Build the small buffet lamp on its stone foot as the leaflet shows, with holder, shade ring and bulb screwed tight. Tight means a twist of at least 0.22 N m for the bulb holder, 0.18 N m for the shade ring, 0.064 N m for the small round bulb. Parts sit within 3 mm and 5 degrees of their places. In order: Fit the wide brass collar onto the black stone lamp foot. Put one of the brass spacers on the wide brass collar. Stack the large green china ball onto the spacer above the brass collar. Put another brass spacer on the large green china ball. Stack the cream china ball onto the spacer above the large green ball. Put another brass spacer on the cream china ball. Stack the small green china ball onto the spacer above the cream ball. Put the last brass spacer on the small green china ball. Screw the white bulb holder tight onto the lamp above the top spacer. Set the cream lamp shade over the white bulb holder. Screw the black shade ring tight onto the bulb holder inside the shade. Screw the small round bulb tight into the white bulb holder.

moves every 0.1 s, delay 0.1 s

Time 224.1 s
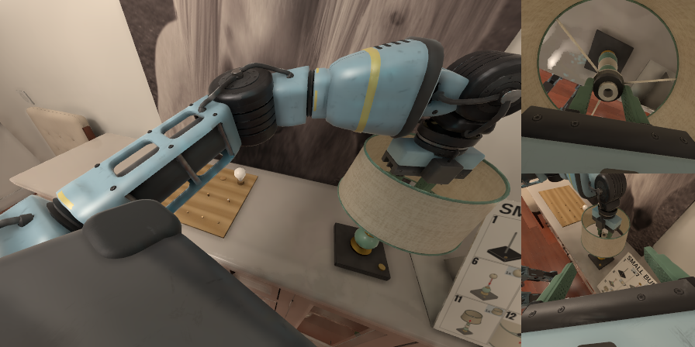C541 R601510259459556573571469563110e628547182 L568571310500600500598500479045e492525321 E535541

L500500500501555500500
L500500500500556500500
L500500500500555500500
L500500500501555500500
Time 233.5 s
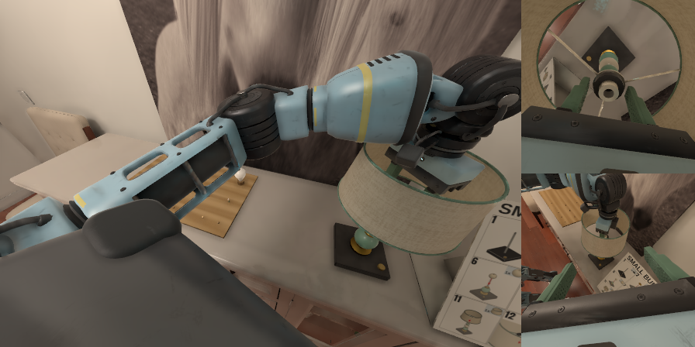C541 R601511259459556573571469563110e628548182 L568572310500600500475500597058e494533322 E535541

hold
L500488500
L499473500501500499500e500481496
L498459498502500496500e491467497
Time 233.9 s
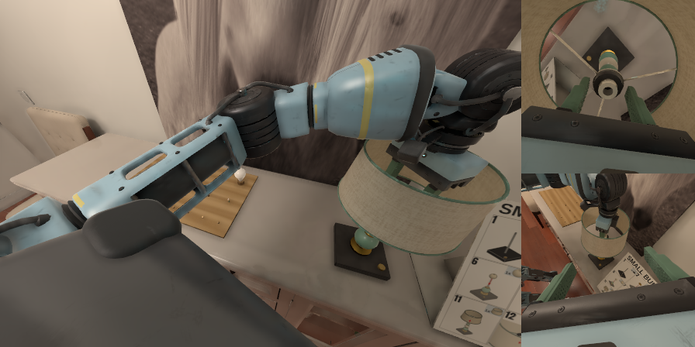C541 R601511259459556573571470563110e628548182 L568568310500600500475500597058e494532321 E535541

L496451498503500492500e485465500
L493447499506499485500e473471508
L487448501508496480500e465475514
L476459511506488483500
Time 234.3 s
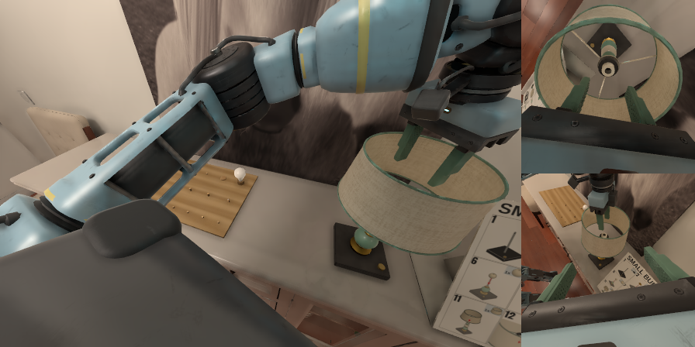C541 R601511259459556573571469563110e628548182 L566547310517598507473497596058e488519322 E535541

L466476522502480489500
L463488529498476495500
L462496532495473499500
L461500532494472501500
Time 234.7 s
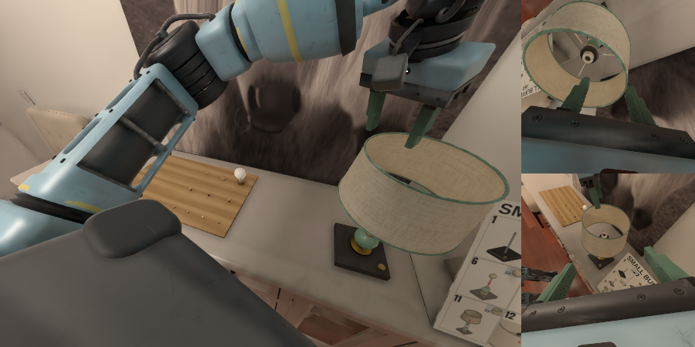C541 R601511259459556573571469563110e628548182 L552537320527595516445501584058e470513329 E535541

L460500532494473501500e465499509
L461501531494473501500e463493505
L461502532494472501500e464493503
L461507532494473501500e466503505
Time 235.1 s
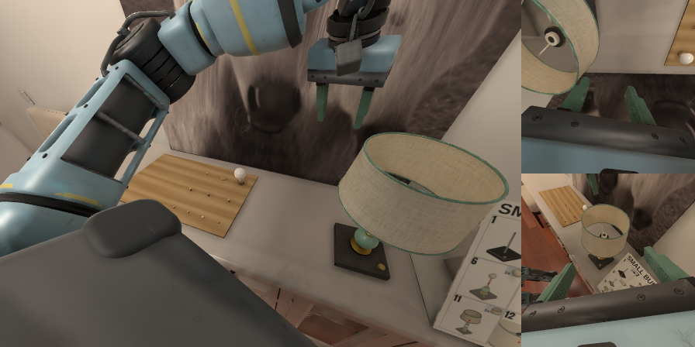C541 R601511259459556573571469563110e629548182 L534538334518597518416506553058e455513333 E535541

L461513531495473501500
L462520531495473501500
L463526530495474500503
L465535528495476500500
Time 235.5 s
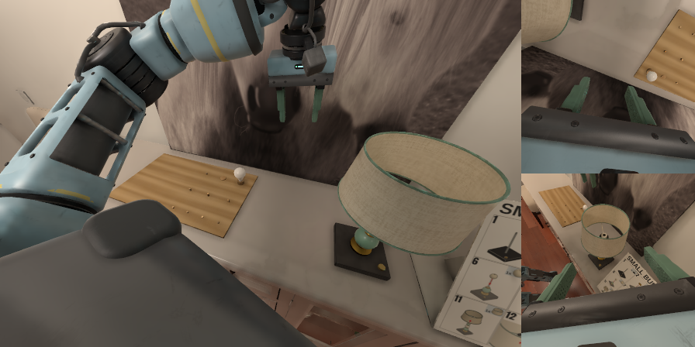C541 R601510259459556573571469563110e628547182 L517544347511598516401508515059e441515335 E535541

L468538526495478501500
L469540525495478501500
L470540524496478500500e474517500
L470540524496479500500
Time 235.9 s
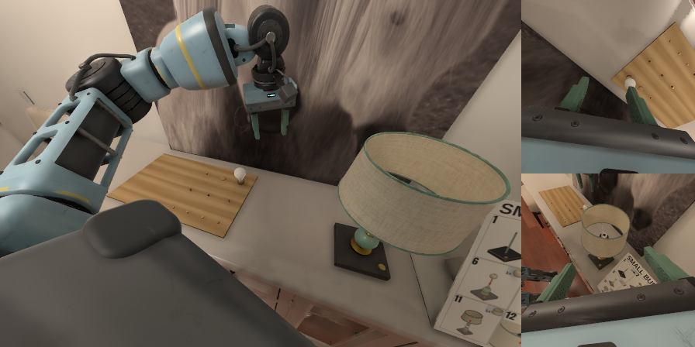C541 R601510259459556573571469563110e628547182 L503561358505599511402507480061e428525337 E535541

L470539524496479501500
L471541524495479501500
L471541525496478500503
L470540524496479500500
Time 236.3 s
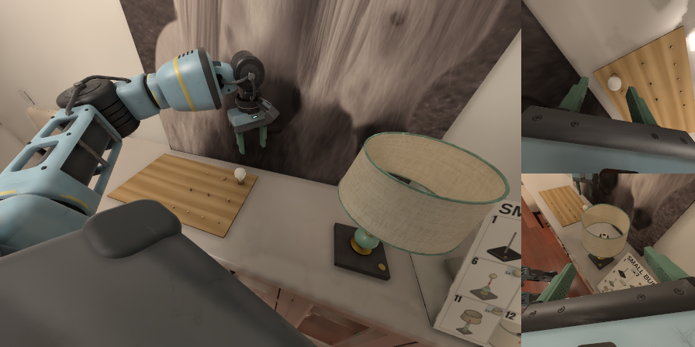C541 R601511259459556573571469563110e628548182 L490579368502600506414504449061e419533337 E535541

L472538522496480500500
L478537518497484500500
L486535512498490501500
L493527506499495501500
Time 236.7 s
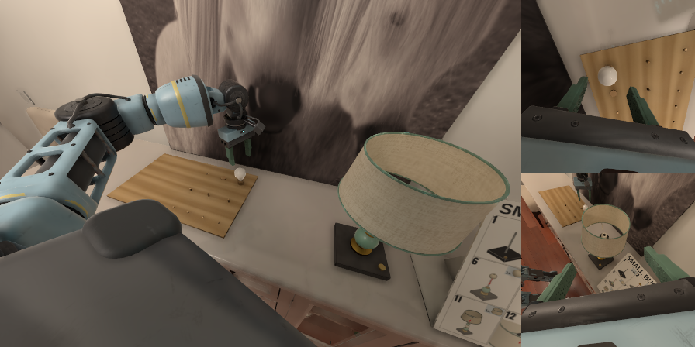C541 R601510259460556573571469563110e628547182 L479595377500600500431501428064e413541336 E535541

L498519503500498500500e498503499
L500509501
hold
hold
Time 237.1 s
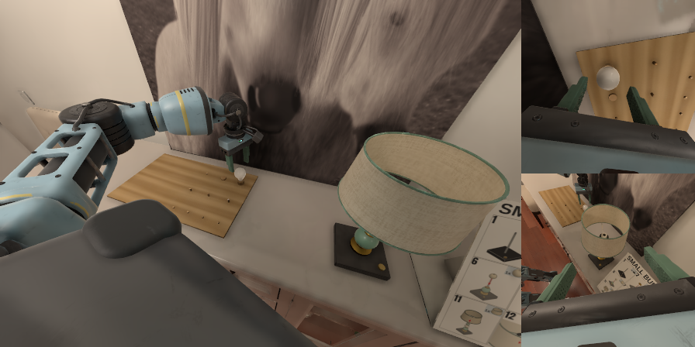C541 R601510259459556573571469563110e628547182 L478602378500600500433500426064e413543336 E535541

L500508500
L501516500
L501520500
L501520500
